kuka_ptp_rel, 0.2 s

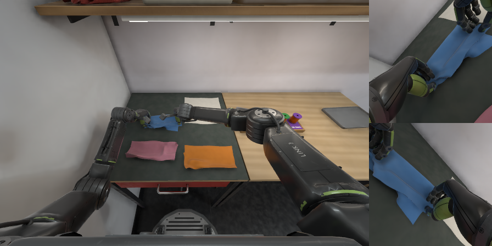R joints 75 6 -102 63 -137 48 -114, 616 36 836, 6 1 -100, 97 24 7, 11, tips 15 35 123, 21 61 124, 4 62 125, -12 59 121, -27 61 109. L joints 29 15 -10 83 24 -68 -6, 599 223 834, 6 -1 -100, -97 25 -6, 9, tips 15 -38 123, 21 -61 124, 4 -63 125, -13 -59 122, -28 -61 109. Torso joints 447. Base. Head 0 49. Camera 101 1 1414, 66 0 -75, 0 -100 0

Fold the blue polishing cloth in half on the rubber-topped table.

R: GRIP(13.6)
R: SET_thumb({thumb_x -0.3, thumb_y -1.6, thumb_z 1.0})
R: SET_little({little_x 0.0, little_y -1.5, little_z 0.0})
L: GRIP(12.3)
L: SET_thumb({thumb_x 0.6, thumb_y 1.2, thumb_z 0.4})
L: SET_little({little_x -0.1, little_y 1.0, little_z 0.0})
